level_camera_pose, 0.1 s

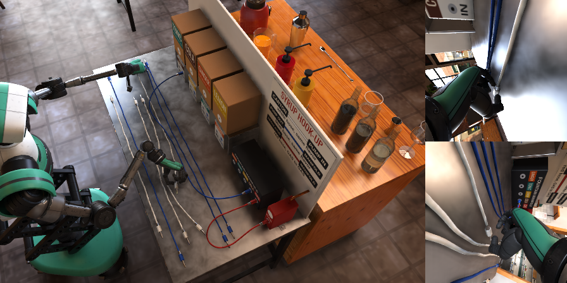R -163 1369 685, 12 68 -73, 97 7 22, 10, tips 17 29 107, 18 64 108, 6 43 74, -10 40 66, -22 39 59. L -441 1389 1415, -39 68 62, -90 -13 -42, 10, tips 17 -29 107, 17 -66 108, 6 -43 74, -10 -40 66, -21 -39 60. Base. Camera 2192, 0 83 56, 100 0 0
R459842421512568427597507522010t500500500i500500500m500500500r500500500l500500500 L390847604461568562410487458010t500500500i500500500m500500500r500500500l500500500 B500500500

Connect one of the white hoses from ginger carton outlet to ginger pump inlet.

R459844422500567426598514513010t501500500 L390850604460568562410485458014i499493504m499500500r500500499
